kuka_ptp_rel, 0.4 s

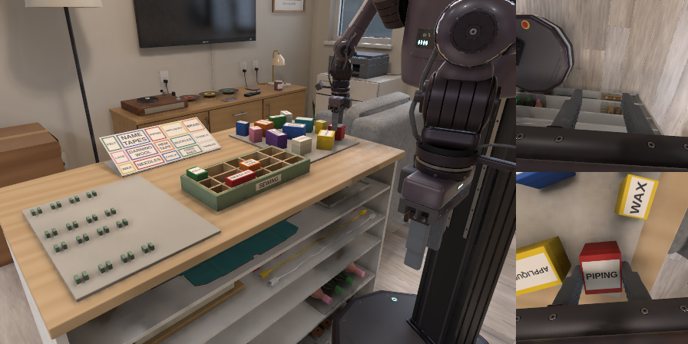R joints 52 134 -120 114 -28 3 -65, 15 -547 66, 0 0 -100, -76 -64 0, 48. L joints 105 69 -115 119 -78 -1 74, 389 297 168, 0 0 -100, 91 41 0, 51. Torso joints 769. Base. Camera 737 601 467, -30 -86 -41, -94 33 0

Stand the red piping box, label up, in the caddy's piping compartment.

R: PTP_REL {A1 -8.86, A2 7.78, A3 15.44, A4 9.34, A5 -6.06, A6 4.16, A7 7.22}
R: GRIP(44.9)
L: PTP_REL {A1 -0.14, A2 -0.18, A3 -0.05, A4 -0.14, A5 0.14, A6 -0.07, A7 0.03}
SET_torso({t1 0.9})
